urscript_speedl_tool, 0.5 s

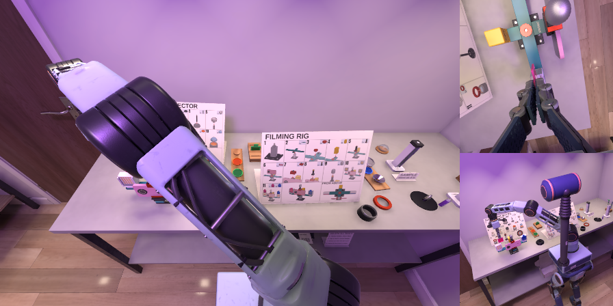R -358 455 416, 0 100 1, 2 1 -100, 2. Base. Head 0 46. Camera 694, 0 72 70, 100 0 0

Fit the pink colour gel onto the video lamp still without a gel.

speedl(in_tool([-0.026, 0.015, 0.002, 0.00, -0.01, 0.00]), a=5)
rq_move(255)
set_base([0.000, 0.000, 0.000])
set_head([0.00, 0.00])
